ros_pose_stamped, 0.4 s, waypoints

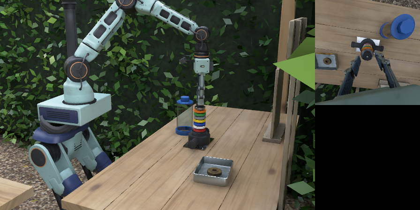R 535 186 972, -1 0 -100, -32 95 0, 52. Base. Camera 877 -1241 1344, -34 90 -26, 93 35 -1
pose: {position: {x: 0.5352, y: 0.1864, z: 0.9718}, orientation: {x: 0.164, y: -0.986, z: 0.001, w: 0.003}}
gripper: {position: 0.0521}
base: {forward: 0.0000, left: 0.0000, turn_left: 0.000}

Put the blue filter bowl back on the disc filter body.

pose: {position: {x: 0.5191, y: 0.2052, z: 1.0010}, orientation: {x: 0.470, y: -0.883, z: 0.000, w: 0.003}}
gripper: {position: 0.0512}
base: {forward: -0.0004, left: -0.0001, turn_left: 0.000}
